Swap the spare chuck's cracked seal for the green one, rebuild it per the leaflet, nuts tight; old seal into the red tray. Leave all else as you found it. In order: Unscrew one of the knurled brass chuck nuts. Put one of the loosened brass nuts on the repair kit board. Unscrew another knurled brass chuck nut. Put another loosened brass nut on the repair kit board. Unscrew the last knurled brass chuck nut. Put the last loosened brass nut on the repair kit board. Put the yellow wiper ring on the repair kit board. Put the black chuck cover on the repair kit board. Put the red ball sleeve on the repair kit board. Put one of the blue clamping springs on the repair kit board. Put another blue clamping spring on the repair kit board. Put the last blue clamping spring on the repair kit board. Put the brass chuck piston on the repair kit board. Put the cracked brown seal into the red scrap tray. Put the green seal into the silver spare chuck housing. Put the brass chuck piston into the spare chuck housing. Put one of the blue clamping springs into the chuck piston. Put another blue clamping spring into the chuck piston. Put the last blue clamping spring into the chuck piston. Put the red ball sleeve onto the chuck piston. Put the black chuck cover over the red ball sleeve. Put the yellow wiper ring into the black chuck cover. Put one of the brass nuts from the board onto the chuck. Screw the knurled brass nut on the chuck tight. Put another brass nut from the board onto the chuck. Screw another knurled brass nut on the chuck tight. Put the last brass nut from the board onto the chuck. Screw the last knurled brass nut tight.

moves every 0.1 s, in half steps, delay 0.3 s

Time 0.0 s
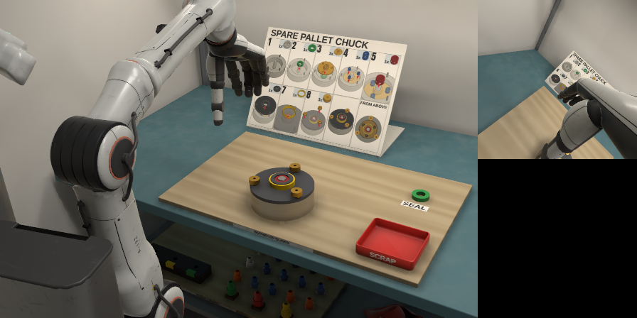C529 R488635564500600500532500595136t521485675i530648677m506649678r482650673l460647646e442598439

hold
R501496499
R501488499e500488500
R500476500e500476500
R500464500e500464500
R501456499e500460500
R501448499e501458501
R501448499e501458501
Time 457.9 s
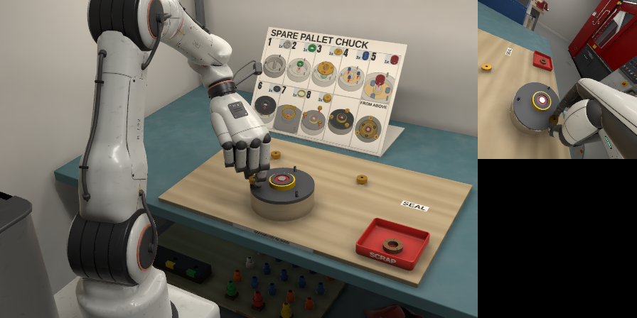C529 R499670538502600500540499408008t521545676i522586678m510563589r486560579l469559572e455560478

R502498501502572501500
R502498501502572501500
R500498500504570502500
R502498501504568502500
R503498499504560502500
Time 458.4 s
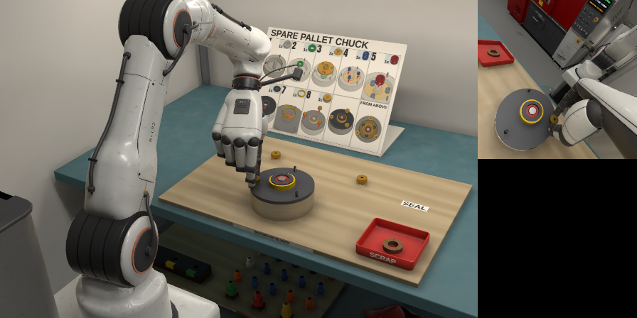C529 R499670539501600499472499404008t521546676i522587678m510563589r486561579l469559572e464566485

R503498499504548502500
R501498498504534500500
R501498498503522499500
R501498498502510501500
R501498498502504501500
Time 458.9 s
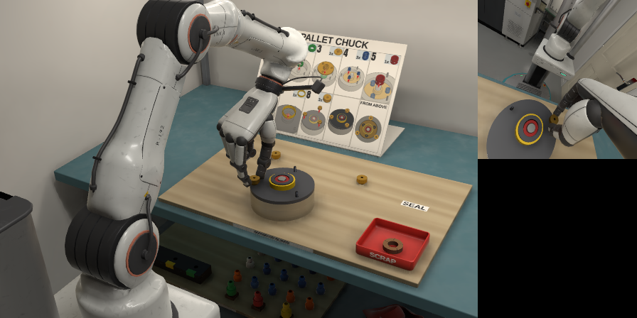C529 R499670539500600499424499436008t521546676i522587678m510563589r486561579l469559572e471567483

hold
hold
Rt501503499i501495498
Rt500501500i500499500
Rt500499500i500501500
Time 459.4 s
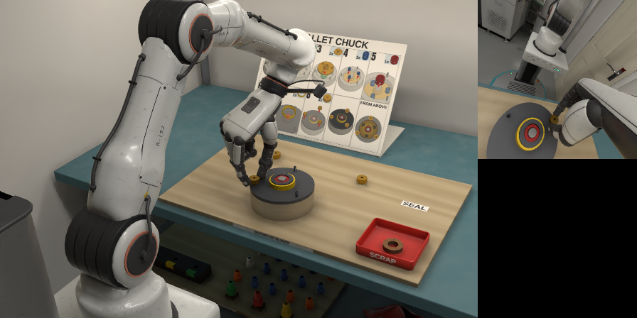C529 R499670539500600500417500444008t521546676i522587678m510563589r486561579l469559572e472567482

Rt500498500i500501500
Rt500498500i500502500
Rt500497500i499502500
Rt500493500i499509499m500500503r500499502l500499502
Ri499507499m500498510r500497509l501497507
Ri500505500m499499507r500499507l501498505
Rm499499510r500499504l501498508
R499492497500494500500m499500507r500497505
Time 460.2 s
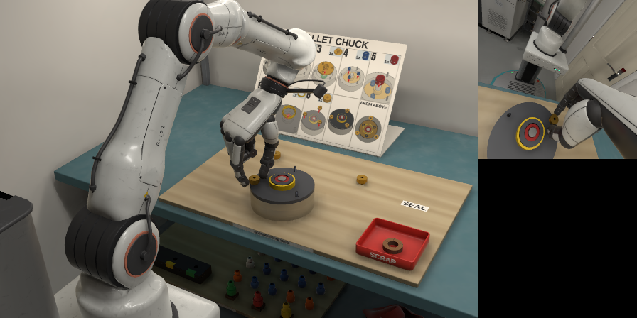C529 R499670539500600500417500444018t521539676i521594678m510563590r486560580l468559573e472566482

R499484497500482500500t500499501m500500507r500497505l501499506
R498480499500464500500r500498504l501500503
R498486499500444500500m500501503r500500503
R497494496498426499500r500501502
R497496496498408499500r500501502
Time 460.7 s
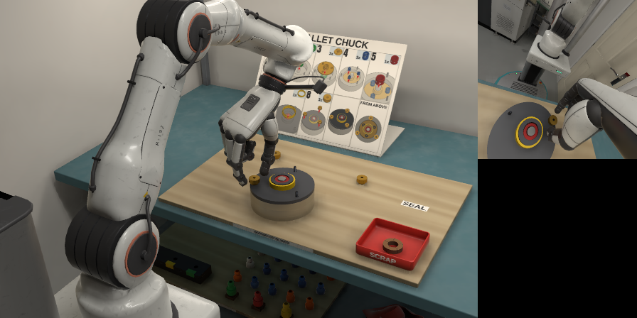C529 R499668539500600500423500436022t521536677i522598678m509561603r486556591l470555583e471566482

R497498496498398499500
R497498496498392499500
R499498497497394496500
R499498497497392496500
R500498496499394497500
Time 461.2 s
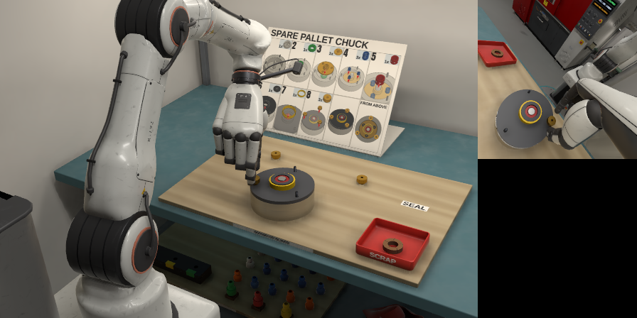C529 R499666539499600501491501400022t521536677i522597678m509562605r486557594l470556584e463564483

R500498496498396499500
R500498496499396497500
R502498496501396498500
R502498496501396498500
R500498496503398499500
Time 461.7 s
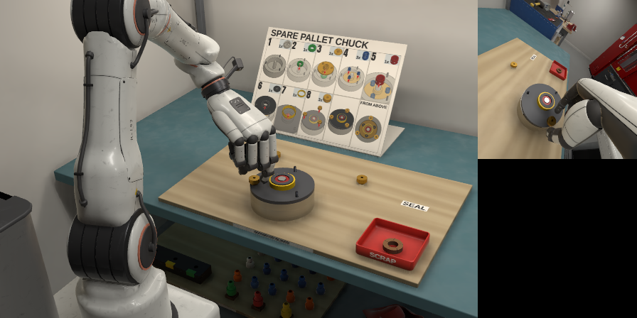C529 R499667538499600499580500440022t521536677i522597678m509562605r486557594l470556584e450555468

R500498496502404501500t501506500i500495500
R500498496503416499500t500511500i500489500
R501500498503430499500t500504499i500497499m500500499
R499510497503450499500t500501500i500498500m500499500
R501516498503468499500t500503500i500496500m500499500
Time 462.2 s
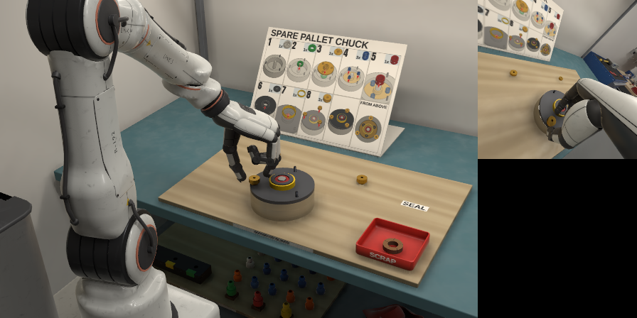C529 R500667538500600498595501530018t521539677i522595678m509562606r486557594l470556584e444549441

R501514498t500503500i500496500m500500499
R501508498t500501500i500498500m500501500
R499504497502500501500t500502499i500498499
R499502497502502501500t501506499i501494499m500500499r500501498l500500499
R500500500500510500500t501510498i501490498m500499495r500500496l501500496
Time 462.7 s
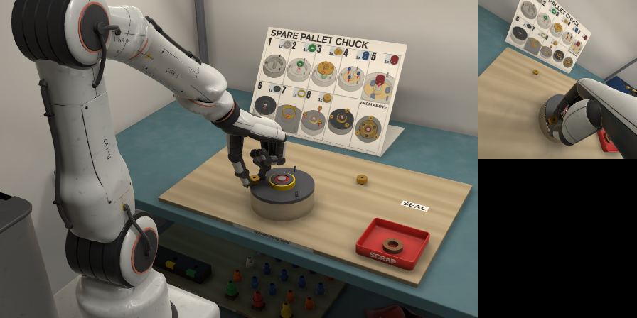C529 R500669538501600499580500560009t521544677i522588678m509562605r486557594l470556584e442549435

R500500500500520500500r500500496
R498500499500532500500i501491497m500500495r500500496l501501496
R499500497500546500500m500500495r500500496l501501496
R498500499500558500500r500500496
R498500499500566500500m500500496r500501496l500501497
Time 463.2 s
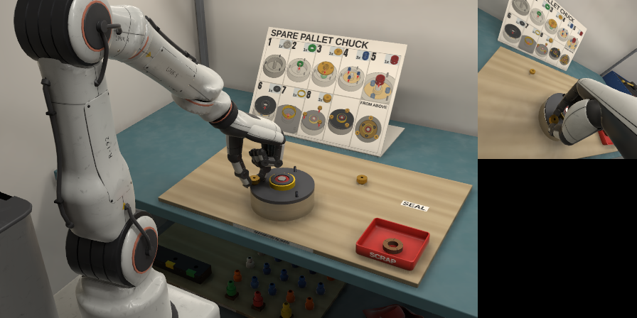C529 R500670538500600500586500551007t521546677i522587678m509561601r486557590l470556581e442549436

R498500499498570499500i501491498m500500496r499501496l500501497
R498500499498572499500
R498500499497572501500m500500496r499501497l500501497
R500500500497574501500
R499500502497572501500i501492498m500501497r500502498l500501498
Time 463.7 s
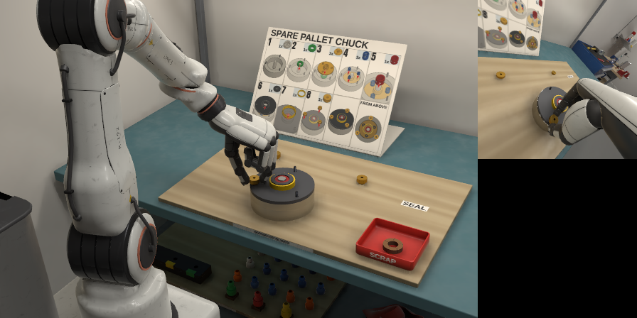C529 R499670538501600501600499495007t521546677i522587678m509562594r486558583l470558575e446549447

R497500501499572502500t502507498i501494498m500502498
R500500500499572502500t502506498i501494498m500501499r500502499
R500500500499572502500t502505499i501495499m500500502r500501501l501499501
R500498500499574502500t502507498i501493498l501499502
R500498500499574502500t502509498i501491498m500500501r500501500l501500501
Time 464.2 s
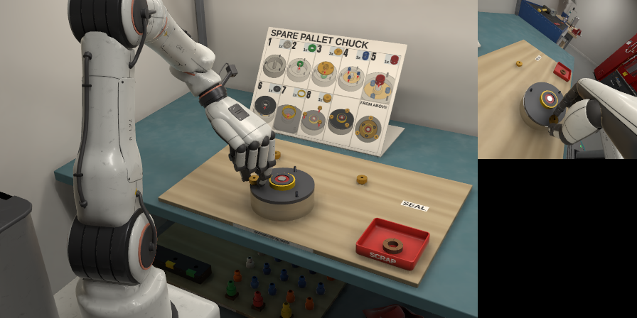C529 R499670538501600501574500433008t521546677i522587678m510564590r486559580l469559573e450554467

R500500500501574503500i501490497m500501499l500501499
R500500500501572503500t502509498r499501498
R500498500501570503500m499501498
R502498501502570501500
R502498501502574501500
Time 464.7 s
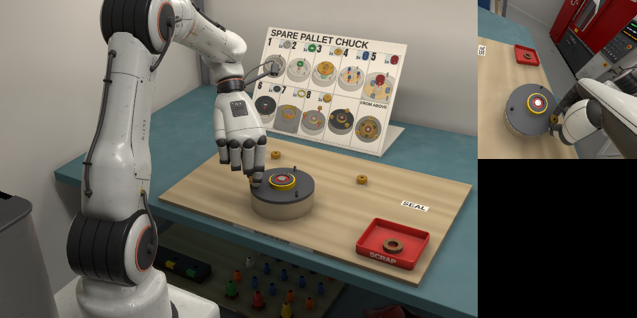C529 R499670538501600500514500401008t521546677i522587678m510564591r486561581l469559573e457562481

R501498498502572501500
R501498498502570501500
R501498498504566502500
R501498498504556502500
R501498498504544502500
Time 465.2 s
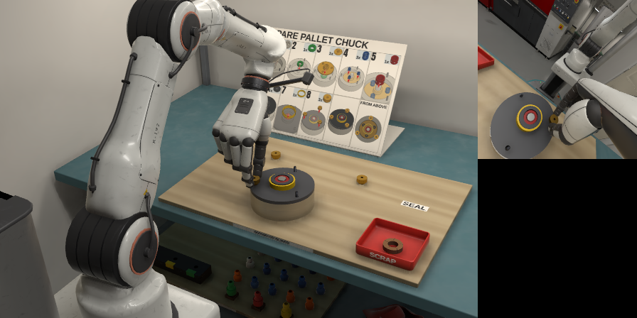C529 R499670539501600499449500414008t521546677i522587678m509564589r485561580l469559573e467567485

R501498498502530501500
R501498498502518501500
hold
hold
hold
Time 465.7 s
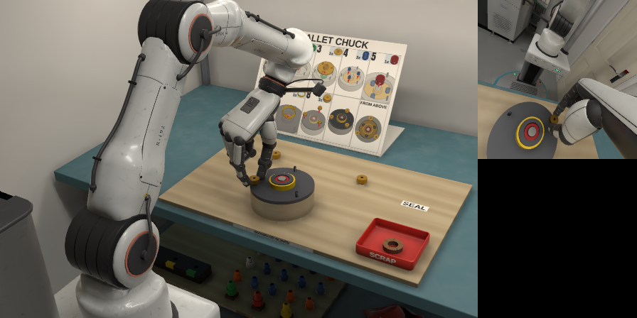C529 R499670539501600499418500443008t521546677i522587678m509564589r485561580l469559573e472567482

hold
hold
R498498499
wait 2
R499498497t501508498i501492498
Rt500503499i500497499
Rt500499500i500501500
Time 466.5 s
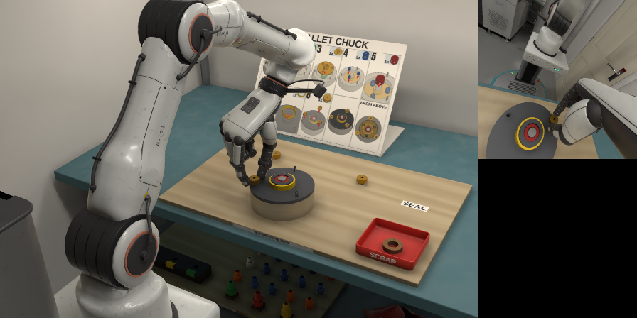C529 R499670539500600500417500444008t522546677i522587678m509564589r485561580l469559573e472566482

Rt500499500
Rt500499500i500502500
Rt500498500i499502500
Rt500495500i499504500m500500501r500500501l500500501
Rt500492500i499507500m500501505r500498506l500500504
Rm500498509r500498505l501497507
Ri500504500m500498511r501496506l501498504
Rt500499500m500499506r501497505l501497505
Rm500501505r500498505l501498504
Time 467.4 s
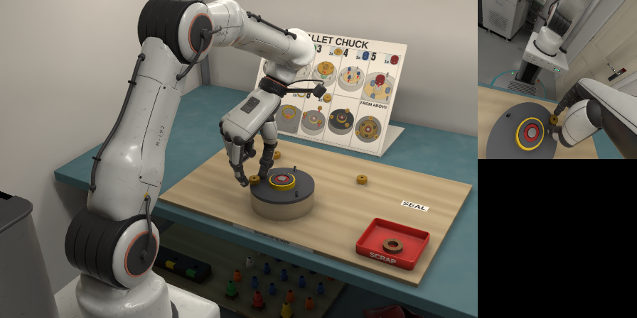C529 R499670539500600500417500444018t521540677i521593678m509564591r485560582l468559574e472566482

Rm500500503l501498504
R499490497500490500500m500500503r500500503l501500503
R499480497500476500500m500500503r500501502
R498480499500456500500m500500503r500501502
R498488499500438500500l500500501
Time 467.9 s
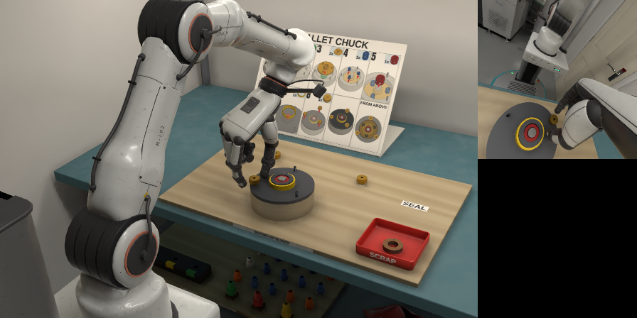C529 R499670539500600500417500444023t521536677i522597678m509563602r486556591l470555582e472566482

R497496496498418499500
R497498496498402499500r500500501
R497498496498394499500
R500498496498392499500
R500498496497394496500
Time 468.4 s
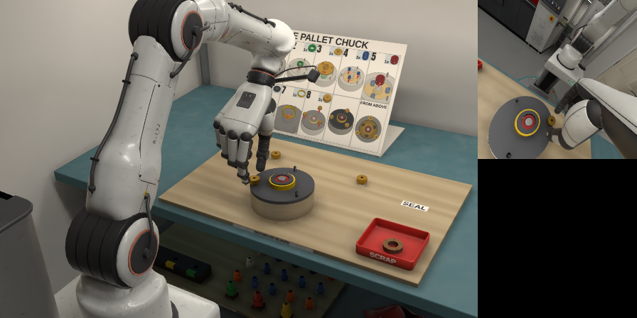C529 R499666539500600501452501412022t521536677i522597678m509562605r486557593l470555585e467566483

R500498496497394496500
R499498497499392497500
R500498496501396498500
R500498496501394498500
R502496496501394498500
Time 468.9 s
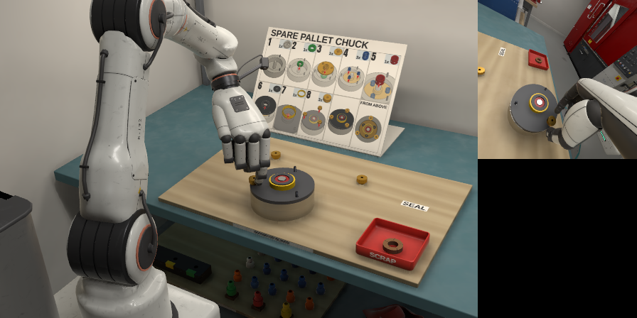C529 R499667538499600500548500412022t521536677i522597678m509562605r486557594l470555585e454558475

R500498496501396498500
R500498496501398498500t500502500i500498500
R499498497503406499500t500508500i500492500
R499498497503420499500t500504500i500495500
R501504498503440499500t500506499i500494499m500500499r500500499l500500499
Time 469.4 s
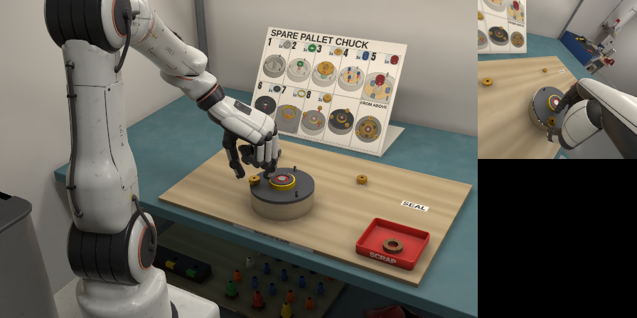C529 R499667538500600499600500492022t521536677i522597678m509562605r486557594l470555585e446550449

R501514498503458499500t500503500i500496500m499500500r500501500l501500500
R501516498503476499500t500504500i500495500
R501512498t500503500m500500501
R499506497t500501499i500497499
Rt500505498i500494498m500500497r500500497l500501498
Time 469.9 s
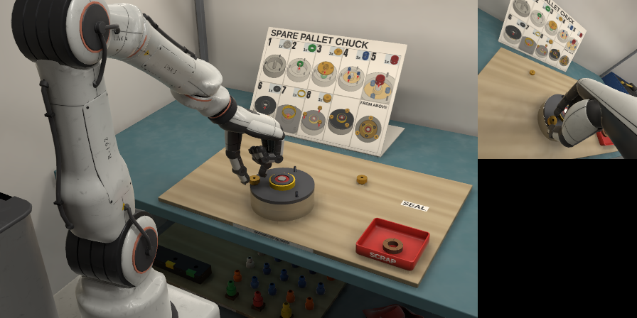C529 R500668538501600499582500557011t521543676i522589678m509562605r486557593l470555584e442549435

R499500497502506501500t500507498i501492497m500499495r500500496l501500496
R499500497499512502500r500500496l501500496
R499500497500524500500i501491498m500500495r500500496l501501496
R499500497500538500500t501506499m500500495r500500496l501501496
R499498497500552500500r499500496
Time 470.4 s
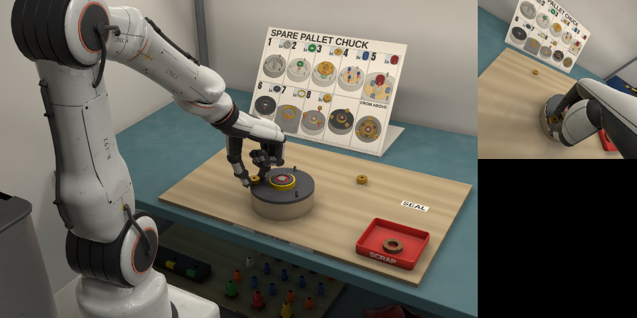C529 R500670538501600500581499558007t521546676i522587678m509562603r486557591l470556583e442549435

R498500499500562500500m500500496r499501496l500500497
R498500499498568499500m500500496r500501496l500500497
R498500499497572501500m500500496r500501496l500501497
R498500499497574501500m500500496r500501497l500501497
R498500499497572501500
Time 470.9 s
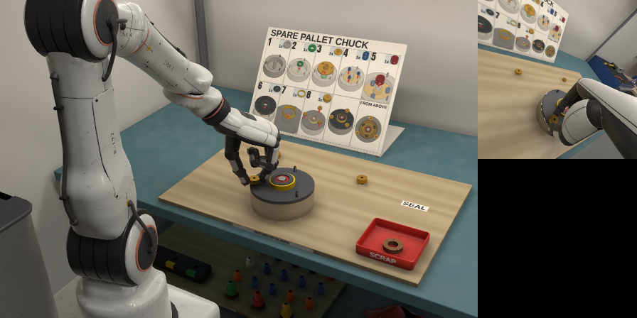C529 R499670538500600501597500523007t522546676i522587678m509562596r486557585l470557577e444549441

R498500499499572502500m500501497r499502498l500501498
R498500499499572502500
R498500499497572501500
R497500501497572501500m500501499r500502499l500501500
R497500501499572502500
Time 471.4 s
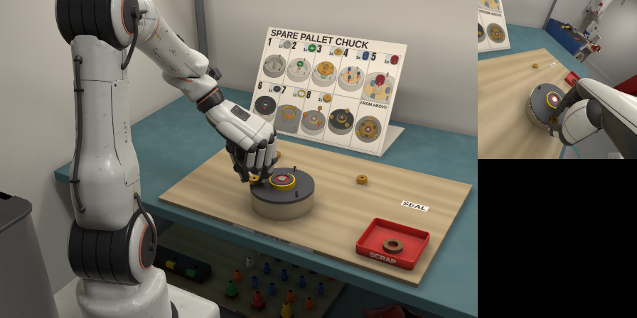C529 R499670538500600501590500456007t522546676i522587678m509562591r486559581l469558573e448552461

R498500499499572502500
R498500499500572500500
R498500499502570501500
R500498500501570503500
R500500500501570503500
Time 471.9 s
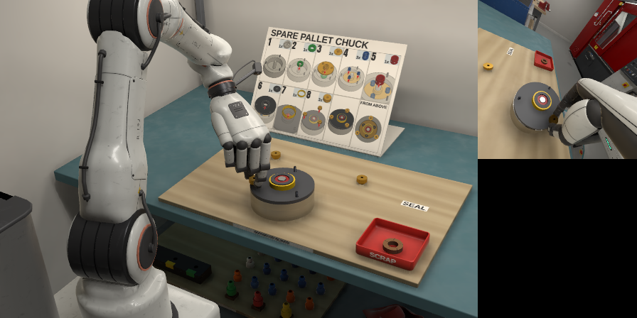C529 R499670538501600500541500409008t522546676i522587678m509564589r486561580l469560572e455559477

R500500500502572501500
R500498500502572501500
R500498500501570503500
R500500500502568501500
R499498497502562501500
